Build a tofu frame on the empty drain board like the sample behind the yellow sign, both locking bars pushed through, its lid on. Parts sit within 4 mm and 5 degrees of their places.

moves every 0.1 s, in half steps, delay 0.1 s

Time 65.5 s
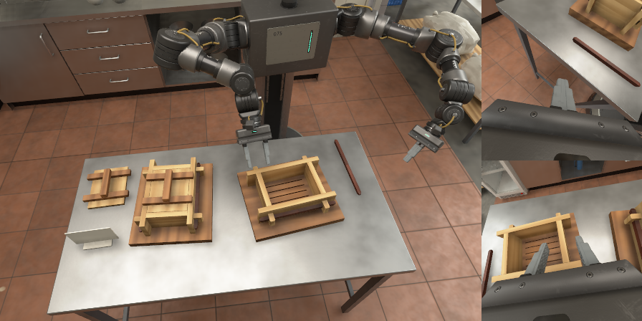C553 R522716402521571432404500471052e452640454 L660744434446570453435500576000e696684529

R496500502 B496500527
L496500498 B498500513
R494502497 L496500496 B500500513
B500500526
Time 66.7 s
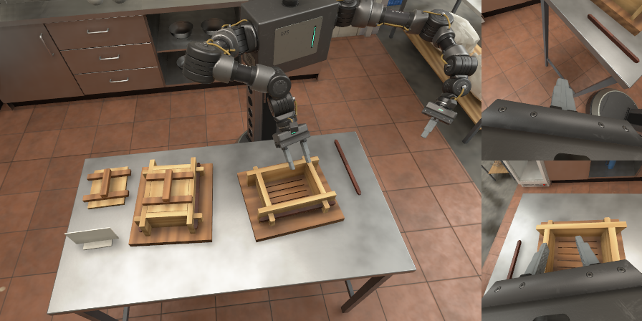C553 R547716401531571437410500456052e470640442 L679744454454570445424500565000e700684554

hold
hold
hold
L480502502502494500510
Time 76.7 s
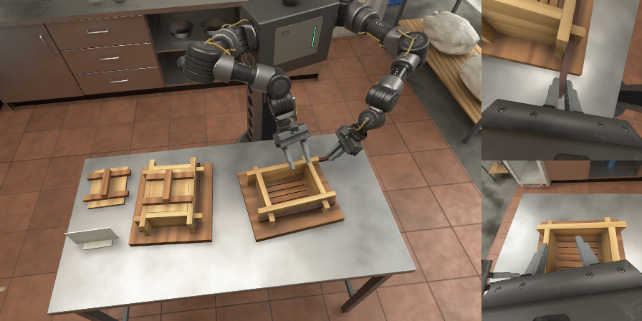C553 R547716402531571437410500456052e470640442 L579748433446583487476500597012e648672493

L465498492
L476498495
L480500496
L488500497
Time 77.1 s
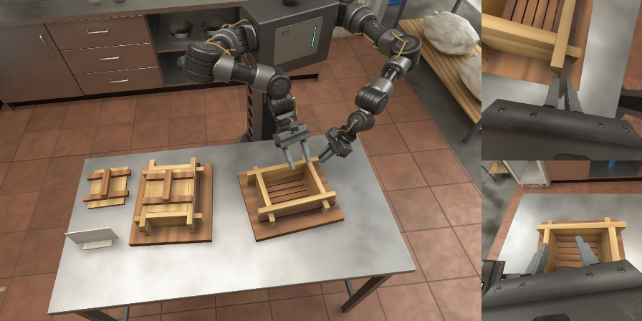C553 R547716402531571437410500456052e470640442 L571748431446583487476500597012e643672491

hold
hold
hold
L500498500500500500513
hold
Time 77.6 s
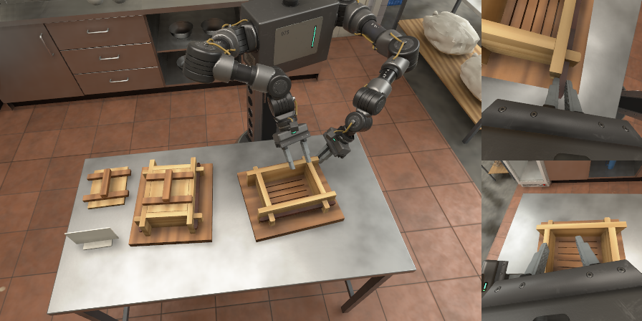C553 R547716402531571437410500456052e470640442 L571748431446583487476500597012e642672491

hold
hold
L508500503
L521500506
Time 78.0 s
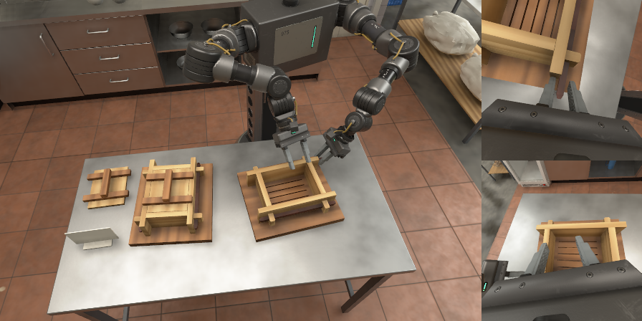C553 R547716402531571437410500456052e470640442 L571748431446583487476500597025e643672491

L535500510
L547500511
L545500511
L537500508
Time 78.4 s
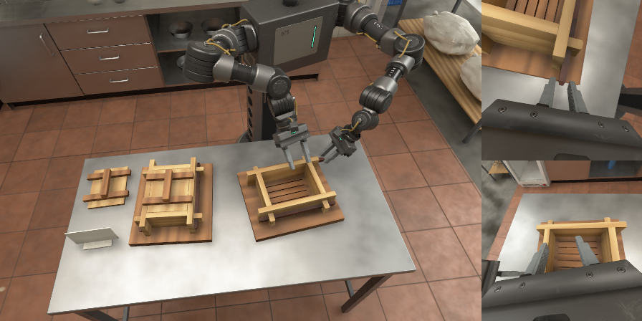C553 R547716402531571437410500456052e470640442 L579748433446583487476500597025e649672494

L521502508500500500475
L509506507
L501508506
L500508504
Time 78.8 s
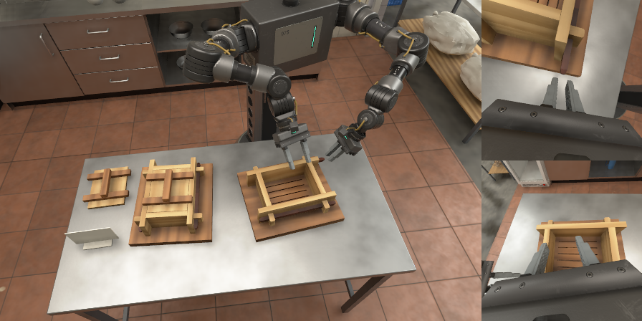C553 R547716402531571437410500456052e470640442 L582749434446583486476500597000e652672495

L494506501
L484504498
L474500495
L471500493
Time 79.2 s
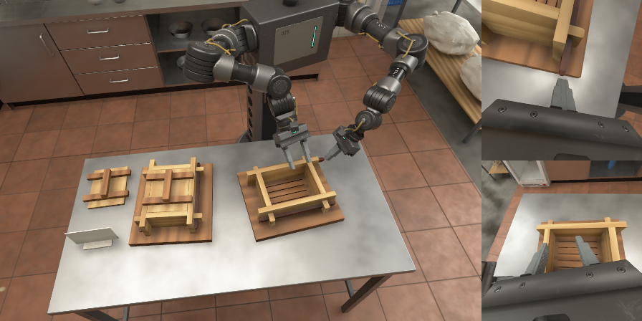C553 R547716402531571437410500456052e470640442 L578750434446583487476500597000e650673494

L469500493
L469500493
L469498493
L471500493
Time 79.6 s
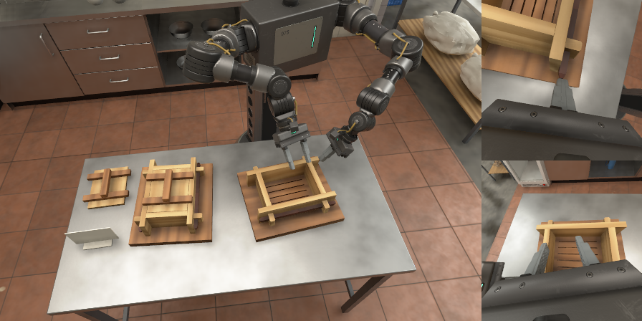C553 R547716402531571437410500456052e470640442 L572750432446583487476500597000e645673492

L476500495
hold
hold
hold
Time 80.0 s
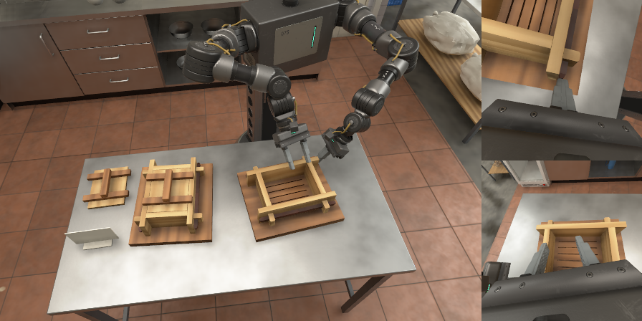C553 R547716402531571437410500456052e470640442 L570750432446583487476500597000e643674491

R478500502 L516486504
R449502503500502500500 L527470511500500502510
R417504505500504500500 L530444519497500506509
R398506509500506500500 L523424531497500510532
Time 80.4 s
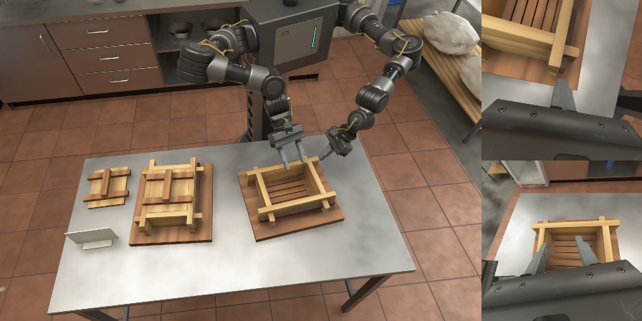C553 R536717402530571436409500458052e461642444 L575742434444582486476501597005e648671493

R388508510500506500500e388530536 L514410536497500514500
R383508508500506500500e380538548 L508404539496500518536e560462541
R381508507500506500500e375558555 L504408537498502518500
R383508508500506500500 L502418534498502516500
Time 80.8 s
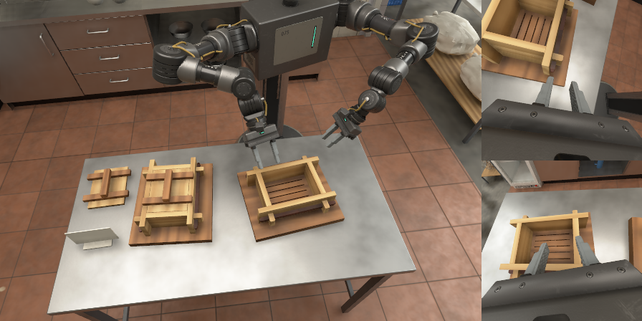C553 R515718404528571435408500461052e437650453 L576726441437576484476500597044e660663501

R381508507500506500500 L501436526499500514500
R381508505498506500500 L502456518499500510500
R383508508498506500500 L501478510
R383508508500506502500 L500492504
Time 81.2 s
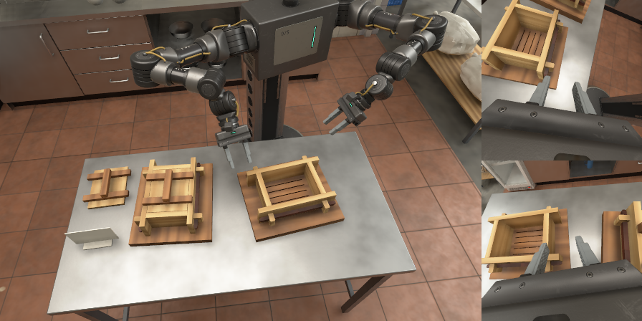C553 R488720405525570433406500465052e415666469 L577716445432571483476500597044e665661505

R381508505500508500500
R383508506500508500500
R383508508500506500500
R383508508500506502500e465580587
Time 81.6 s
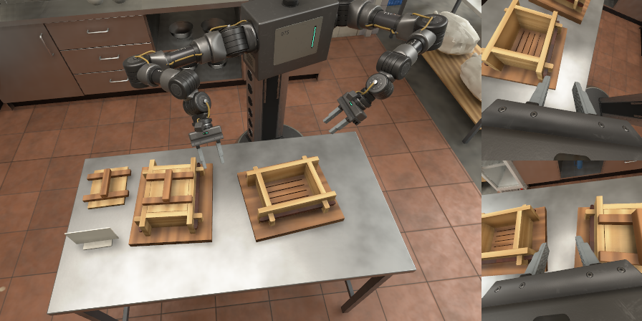C553 R467721407523570432405500469052e403682489 L576716445432571483476499597044e665661505

R383508508500506500500e478576578
R383508508500506500500e484558571
R383510508500506500500e487538567
R381508507500508502500e487516563
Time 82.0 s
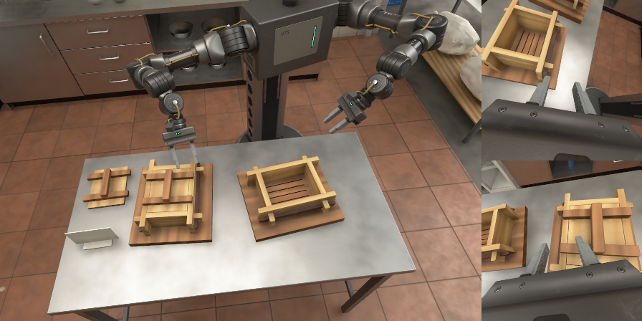C553 R443723408520570432404501472052e399695504 L576716445432571483476499597044e665661505

R381510507500508502500
R383512508500508500500
R385520508498506500500
R385524506498506500500e499516532
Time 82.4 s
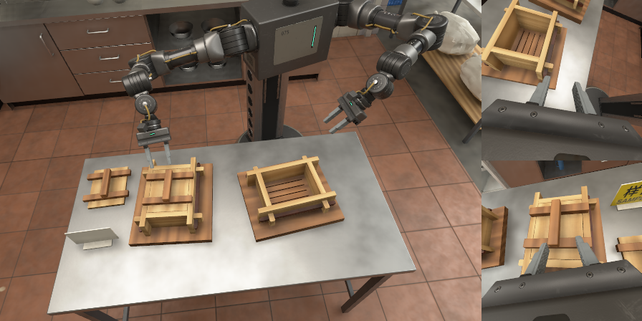C553 R416727410517570430403501477052e397697514 L576716445432571483476499597044e665661505

R387532506500506502500e502518522
R389536506500508502500
R390540508
R389540508500506500500
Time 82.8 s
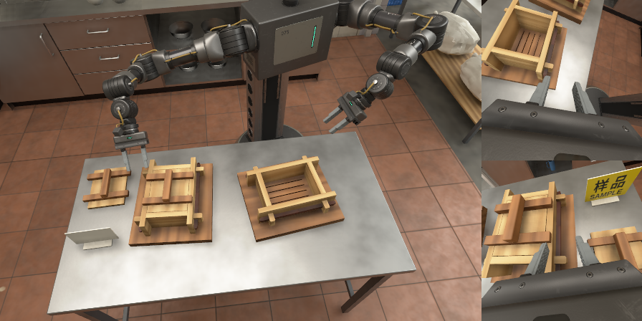C553 R396733411515570430402500480052e397699518 L576716445432571483476499597044e665660505

R391542506500506500500e499494490
R391542506500508500500
R395540507500508502500
R403536506500506502500
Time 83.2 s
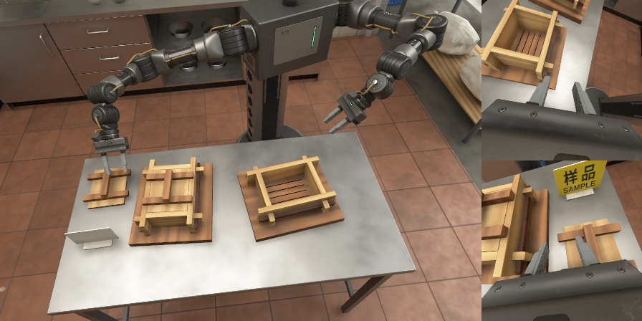C553 R374742413512570429401501484052e397696515 L576716445432571483476499597044e665661505

R425528504500504502500
R447518502
R474508501
R492502499500502500500
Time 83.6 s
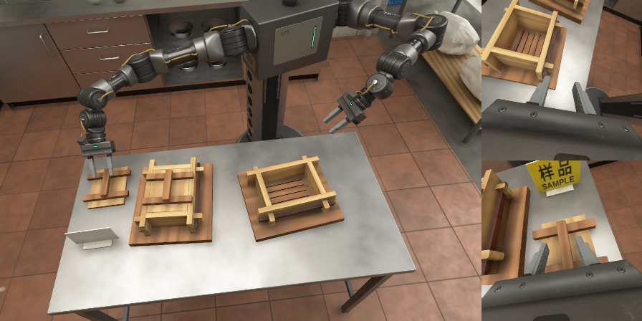C553 R362746413510569429401500486052e397692509 L576716445432571483476499597044e665661505

R500500500
hold
hold
R503512494
